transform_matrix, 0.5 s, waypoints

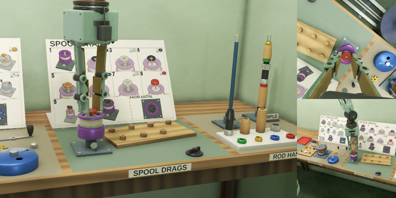R 537 -439 910, 0 0 -100, -45 89 0, 34. Camera -459 -206 1170, 90 -36 -23, -36 -93 4
matrix: -0.892 -0.453 0.000 0.537 -0.453 0.892 -0.001 -0.439 0.000 -0.001 -1.000 0.910; gripper: 0.034

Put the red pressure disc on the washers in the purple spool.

matrix: -0.892 -0.453 0.001 0.537 -0.453 0.892 -0.001 -0.439 0.000 -0.001 -1.000 0.904; gripper: 0.047
